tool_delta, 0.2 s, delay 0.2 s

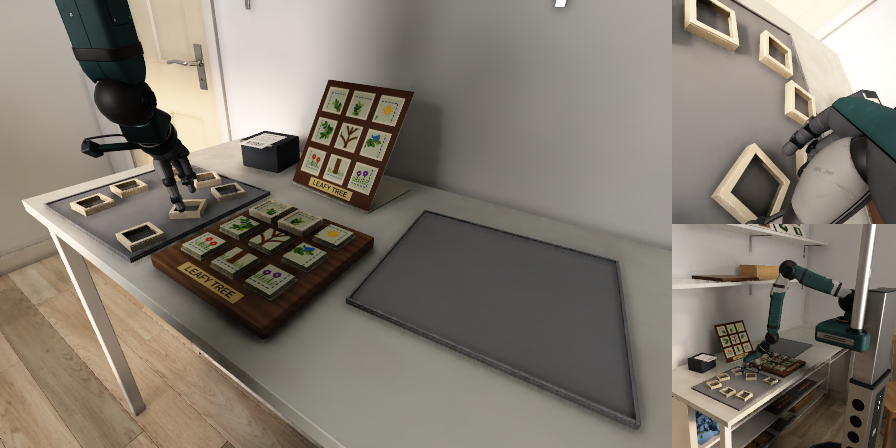R -299 309 647, 15 99 1, -11 1 99, 48, tips 15 4 124, 15 90 125, 6 44 74. Camera 351, 1 50 87, 100 -2 0

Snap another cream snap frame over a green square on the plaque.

R503501518500501501485t500510500i500488500m500500500
